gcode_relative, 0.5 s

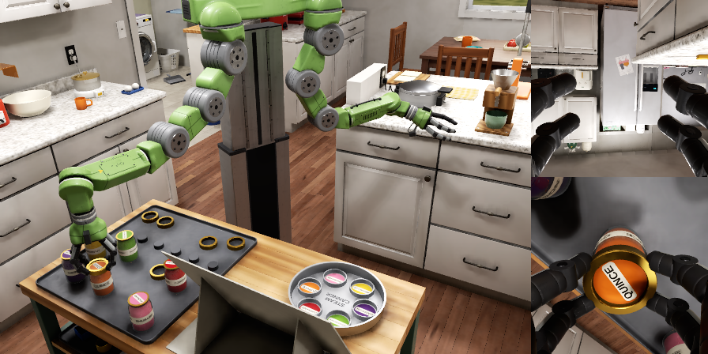R 281 -738 98, 0 0 -100, 25 97 0, 40, tips 19 -27 146, 18 28 145, -18 28 145, -18 -28 145. L 328 635 167, 77 54 -35, -57 82 0, 67, tips 18 42 147, 18 -42 147, -18 -42 147, -18 42 147. Base. Camera 1420 -846 883, -77 44 -46, 52 85 -5

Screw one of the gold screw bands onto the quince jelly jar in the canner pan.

T1 G91 G1 X0.9 Y-0.1 Z-0.5 A0.1 B-0.1 C-57.3 S24.7
T2 G91 G1 X0.0 Y0.0 Z0.0 A0.0 B0.0 C0.0 S67.6
